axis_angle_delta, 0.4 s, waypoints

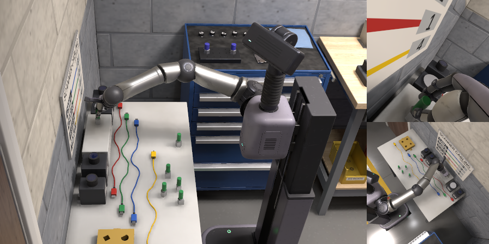R 678 -190 139, 35 0 -94, 0 -100 0, 13, tips 13 25 104, 20 51 105, 5 52 105, -8 36 47. Base. Camera 486 1263 1311, -8 -76 -64, -100 6 5

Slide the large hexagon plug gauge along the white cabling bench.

position: 0.1 0.1 0.0; rotation: 0.63 -0.74 -0.24 0.6; gripper: 3.0; thumb: 0.0 -0.8 0.0; index: 0.0 0.9 0.0; middle: 0.0 0.9 0.0; ring: 0.0 -0.2 0.7
base: 0.1 0.0 0.0
